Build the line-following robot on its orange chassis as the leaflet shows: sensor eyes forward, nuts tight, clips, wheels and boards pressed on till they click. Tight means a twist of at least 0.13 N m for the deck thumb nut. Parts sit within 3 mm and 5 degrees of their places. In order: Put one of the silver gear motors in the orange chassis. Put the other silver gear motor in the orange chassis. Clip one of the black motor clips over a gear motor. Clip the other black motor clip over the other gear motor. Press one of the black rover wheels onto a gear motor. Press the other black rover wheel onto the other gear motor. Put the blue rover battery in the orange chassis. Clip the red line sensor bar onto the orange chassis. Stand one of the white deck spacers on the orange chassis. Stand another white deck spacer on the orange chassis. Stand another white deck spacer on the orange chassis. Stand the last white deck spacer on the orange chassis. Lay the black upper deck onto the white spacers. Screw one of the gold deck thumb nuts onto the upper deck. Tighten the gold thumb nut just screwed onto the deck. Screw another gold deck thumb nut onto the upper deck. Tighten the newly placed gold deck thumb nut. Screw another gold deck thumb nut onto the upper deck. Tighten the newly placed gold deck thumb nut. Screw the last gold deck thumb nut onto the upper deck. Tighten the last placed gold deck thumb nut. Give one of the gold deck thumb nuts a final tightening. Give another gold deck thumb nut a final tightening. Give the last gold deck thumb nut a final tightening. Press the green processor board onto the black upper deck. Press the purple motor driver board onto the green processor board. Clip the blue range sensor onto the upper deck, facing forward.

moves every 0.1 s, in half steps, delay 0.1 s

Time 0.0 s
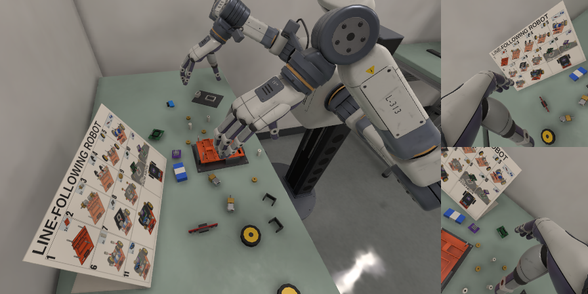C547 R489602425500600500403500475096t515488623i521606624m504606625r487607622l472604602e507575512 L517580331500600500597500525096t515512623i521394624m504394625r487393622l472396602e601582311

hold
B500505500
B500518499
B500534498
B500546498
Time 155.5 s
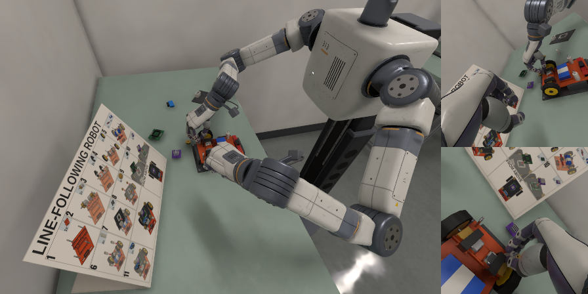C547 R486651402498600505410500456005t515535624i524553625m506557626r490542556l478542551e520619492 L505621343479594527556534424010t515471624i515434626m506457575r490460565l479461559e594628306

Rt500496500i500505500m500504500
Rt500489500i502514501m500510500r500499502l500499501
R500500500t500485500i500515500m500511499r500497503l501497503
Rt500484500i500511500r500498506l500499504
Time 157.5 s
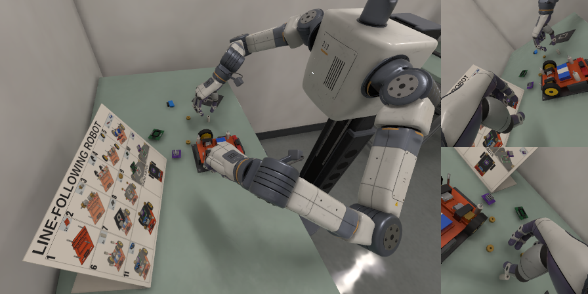C547 R493645437499600501407499463030t515524625i524569625m506569625r490540566l479539560e531614523 L505621344479594527556534424010t515471624i515434626m506457575r490460565l479461559e594628306

R509544548e540484548
R505536524
R501520507
R499506502500502500500
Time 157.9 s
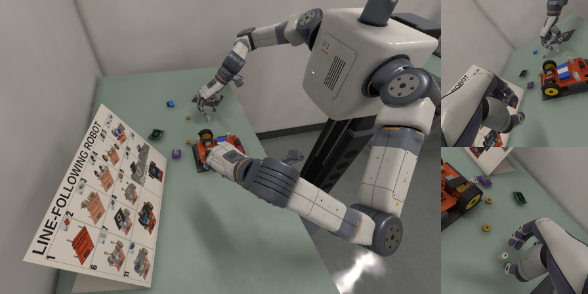C547 R495652446500600500407500464030t515524625i524569625m506569625r490540566l479539560e540611535 L505621343479594527556534424010t515471624i515434626m506457574r490460565l479461559e594628306

hold
hold
R502514496t500505500i500495500m500495500
R500528496
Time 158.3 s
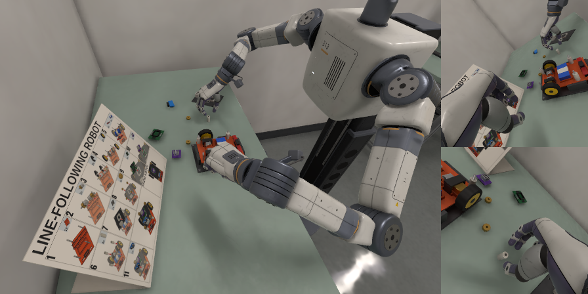C547 R494653446499600500406500465030t515524625i524569625m506569625r490540566l479539560e541611535 L505621343479594527556534424010t515471624i515434626m506457575r490460565l479461559e594628306

R500534496t500505500i500495500m500495500
R498530499t500505500i500495500m500495500
R501520498t500505500i500495500m500495500
Rt500505500i500495500m500495500
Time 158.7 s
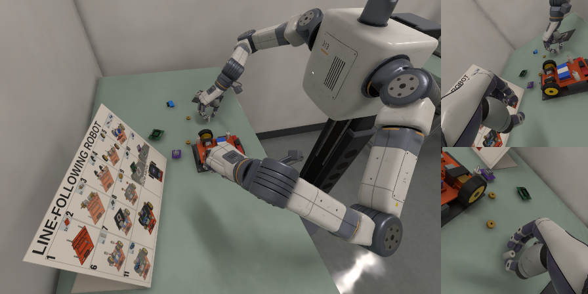C547 R494659446500600500406500465016t515531625i524562625m506562625r490540566l479539560e542613534 L505621343479594527556534424010t515471624i515434626m506457575r490460565l479461559e594628306

R500500500t500505500i500495500m500495500
Rt500505500i500495500m500495500
Ri500494500m500497500
Rt499500500i500494500m500500499
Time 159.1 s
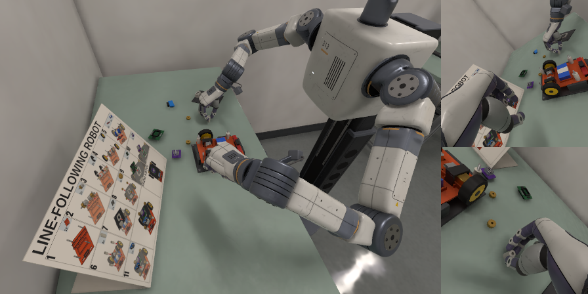C547 R494660445500600500406500465007t516535625i524556626m506557626r490540566l479539560e542614534 L505621343479594527556534424010t515471624i515434626m506457574r490460565l479461559e594628306

Rt500505498i499498499m500497498
Rt500510497i498498498m500495498r500501498l500500498
Rt501511497r500500497
Ri499497499l501500497
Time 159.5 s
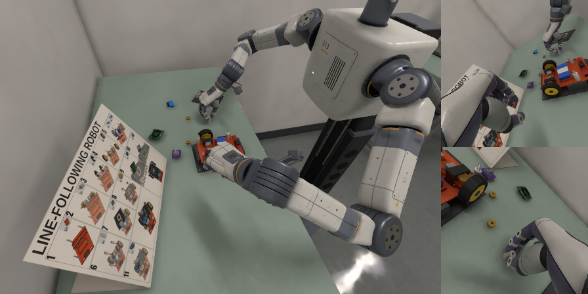C547 R494660445500600500406500465005t515536625i524555626m507557625r490540565l479539559e542614534 L505621343479594527556534424010t515471624i515434626m506457574r490460565l479461559e594628306

Rt501508498r500500497
R500486500r500500497l501500498
R500458500i499495498l500500498
R500424491m499495498r500500497l500500498
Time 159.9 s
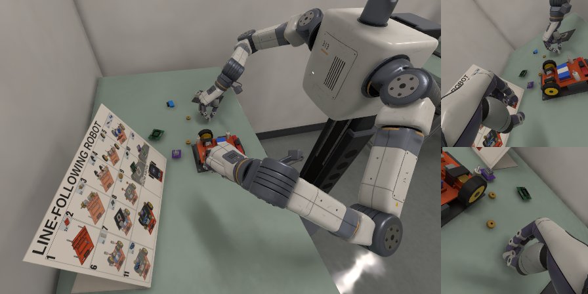C547 R494658446500600500406500465005t515536625i524556626m507557626r490540561l479539556e542614534 L505621343479594527556534424010t515471624i515434626m506457574r490460565l479461559e594628306

R500396476t501509497l500500498
R497402442501502498500t501510497r500501498l500501498e434492438
R493432398503506499500t501511496m500495497r500501498l500501498e414512387
R492466365503506499500i499495498m500494497l500501498e415524352
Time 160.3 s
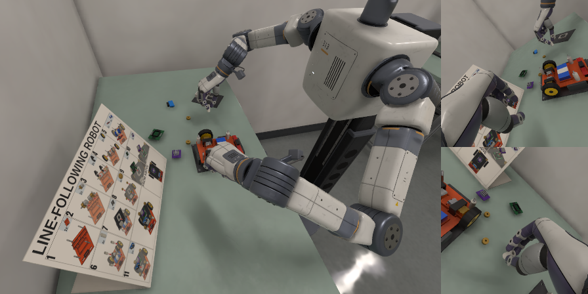C547 R494639438500600500406500466005t515537625i524555625m506557626r490540558l479540553e534610529 L506621344479594527556534424010t515471624i515434626m506457574r490460565l479461559e594628306

R492484350503508499500t501509497m500495498r500501498e427522338
R494492351502508501500l500501499e445512340
R495494353502508501500r499501499l500501499e462502341
R495496360502506501500t501510497m500494497r499502499e475494351
